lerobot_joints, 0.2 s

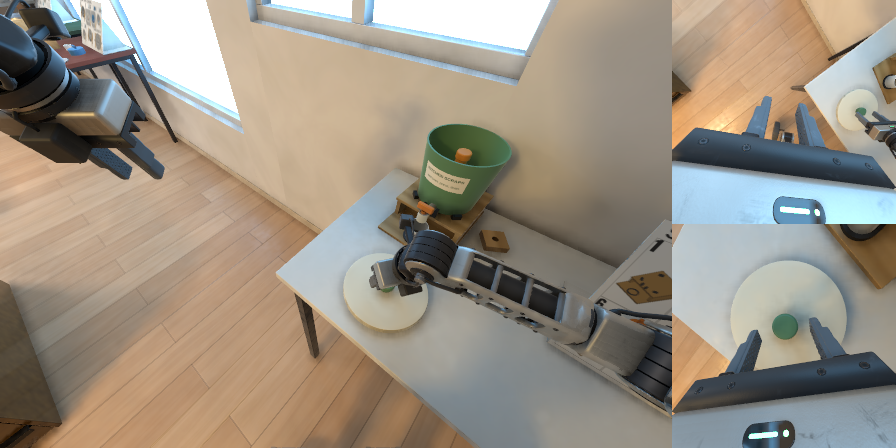R joints 30 36 -61 113 -151 81 48, 406 -120 69, 34 9 -94, 24 -97 0, 68. L joints 87 68 -65 125 -95 98 55, 406 269 367, 34 0 -94, 1 -100 0, 35. Torso joints 470. Base. Head 0 49. Camera 118 0 581, 66 0 -75, 0 -100 0
{"right_j1.pos": 30.5, "right_j2.pos": 36.5, "right_j3.pos": -60.6, "right_j4.pos": 112.8, "right_j5.pos": -151.1, "right_j6.pos": 80.9, "right_j7.pos": 48.1, "right_grip.pos": 61, "left_j1.pos": 87.3, "left_j2.pos": 68.1, "left_j3.pos": -65.2, "left_j4.pos": 125.3, "left_j5.pos": -94.9, "left_j6.pos": 97.7, "left_j7.pos": 55.4, "left_grip.pos": 32, "t1.pos": 470.5, "forward.pos": 0.0, "left.pos": 0.0, "turn_left.pos": 0.0, "pan.pos": 0.0, "tilt.pos": 48.7}

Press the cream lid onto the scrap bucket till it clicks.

{"right_j1.pos": 29.3, "right_j2.pos": 35.4, "right_j3.pos": -61.6, "right_j4.pos": 108.7, "right_j5.pos": -152.8, "right_j6.pos": 77.0, "right_j7.pos": 47.4, "right_grip.pos": 61, "left_j1.pos": 87.3, "left_j2.pos": 68.1, "left_j3.pos": -65.2, "left_j4.pos": 125.3, "left_j5.pos": -94.9, "left_j6.pos": 97.7, "left_j7.pos": 55.4, "left_grip.pos": 32, "t1.pos": 470.5, "forward.pos": 0.0, "left.pos": 0.0, "turn_left.pos": 0.0, "pan.pos": 0.1, "tilt.pos": 48.7}
